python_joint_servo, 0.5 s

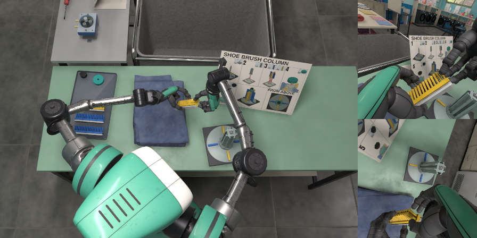R joints 88 7 -71 64 89 -109 136, 492 58 301, -27 62 -74, 3 -76 -65, 20, tips 15 28 124, 24 63 125, 6 63 126, -10 40 66, -22 39 60. L joints 58 72 -70 122 60 -27 81, 478 115 243, 6 -77 -64, -100 -9 1, 38, tips 15 -21 124, 24 -74 125, 6 -73 125, -10 -43 56, -22 -41 51. Torso joints 329. Base. Camera -36 -137 1531, 32 17 -93, 50 -86 1
right.servo_j([1.541, 0.124, -1.236, 1.114, 1.546, -1.900, 2.379])
right.gripper.move(0.020)
right.move_thumb(0.015, 0.028, 0.124)
right.move_index(0.024, 0.063, 0.125)
right.move_middle(0.006, 0.063, 0.126)
right.move_ring(-0.010, 0.040, 0.066)
right.move_little(-0.022, 0.039, 0.060)
left.servo_j([1.019, 1.262, -1.213, 2.133, 1.044, -0.472, 1.421])
left.gripper.move(0.038)
left.move_thumb(0.015, -0.021, 0.124)
left.move_index(0.024, -0.074, 0.125)
left.move_middle(0.006, -0.073, 0.125)
left.move_ring(-0.010, -0.043, 0.056)
left.move_little(-0.022, -0.041, 0.051)
torso.move(0.329)
base.move(0.000, 0.000, 0.000)

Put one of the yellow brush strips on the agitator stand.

right.servo_j([1.559, 0.121, -1.317, 1.126, 1.602, -1.833, 2.401])
right.gripper.move(0.000)
right.move_thumb(0.018, 0.056, 0.114)
right.move_index(0.021, 0.046, 0.120)
right.move_middle(0.005, 0.047, 0.119)
right.move_ring(-0.010, 0.040, 0.063)
right.move_little(-0.021, 0.039, 0.057)
left.servo_j([1.018, 1.262, -1.214, 2.133, 1.043, -0.471, 1.421])
left.gripper.move(0.023)
left.move_thumb(0.017, -0.047, 0.117)
left.move_index(0.023, -0.060, 0.123)
left.move_middle(0.006, -0.061, 0.121)
left.move_little(-0.021, -0.041, 0.051)
